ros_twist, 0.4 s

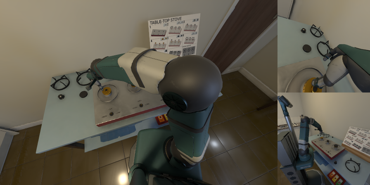R 345 494 156, 0 0 -100, 52 85 1, 45, tips 15 6 124, 15 88 125, 6 44 74. Base. Camera 9 183 658, 54 8 -84, 14 -99 0

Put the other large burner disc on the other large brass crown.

twist: {linear: {x: -0.031, y: 0.224, z: -0.079}, angular: {x: -0.02, y: 0.00, z: 0.22}}
gripper: {position: 0.045}
thumb: {thumb_x: 0.000, thumb_y: 0.000, thumb_z: 0.000}
index: {index_x: 0.000, index_y: 0.000, index_z: 0.000}
middle: {middle_x: 0.000, middle_y: 0.000, middle_z: 0.000}
cmd_vel: {linear: {x: 0.000, y: 0.000}, angular: {z: 0.000}}
